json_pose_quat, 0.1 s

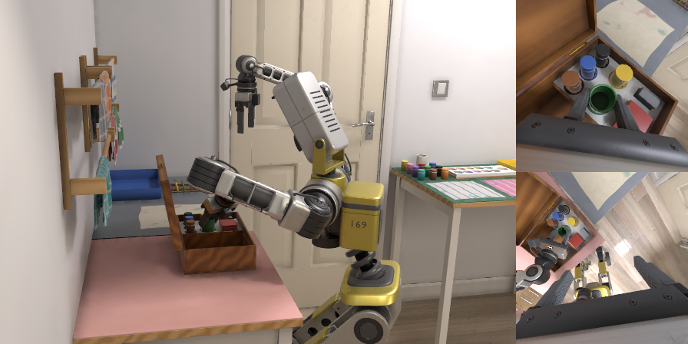R 357 -189 377, 0 0 -100, 0 -100 0, 110. L 431 -21 85, 55 -34 -76, -52 -86 0, 43. Base. Camera -196 1631 716, 26 -93 -25, -96 -27 2
{"right": {"position": [0.357, -0.189, 0.377], "rotation": [0.000, 1.000, 0.000, 0.000], "gripper": 0.110}, "left": {"position": [0.431, -0.021, 0.085], "rotation": [0.095, 0.904, -0.252, 0.333], "gripper": 0.043}, "base": [0.000, 0.000, 0.000]}

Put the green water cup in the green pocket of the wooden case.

{"left": {"position": [0.431, -0.021, 0.080], "gripper": 0.039}}
